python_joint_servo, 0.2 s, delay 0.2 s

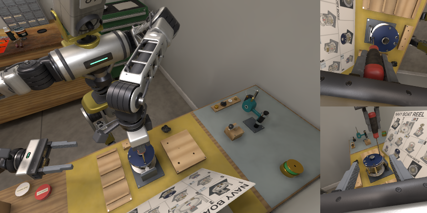R joints 92 101 -110 123 -8 38 -101, 366 -240 237, 44 88 -18, 89 -45 0, 66. L joints 120 -4 -117 63 130 -81 132, 480 -49 257, 0 0 -100, -97 25 0, 29. Torso joints 473. Base. Camera 716 -120 692, -55 37 -75, 60 80 -5
right.servo_j([1.613, 1.759, -1.925, 2.155, -0.147, 0.672, -1.762])
right.gripper.move(0.066)
left.servo_j([2.094, -0.077, -2.048, 1.101, 2.277, -1.413, 2.309])
left.gripper.move(0.029)
torso.move(0.473)
base.move(0.000, 0.000, 0.000)

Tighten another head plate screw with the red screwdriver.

right.servo_j([1.613, 1.758, -1.922, 2.154, -0.148, 0.672, -1.757])
left.servo_j([2.058, -0.068, -2.007, 1.099, 2.218, -1.427, 1.853])
left.gripper.move(0.000)
torso.move(0.472)
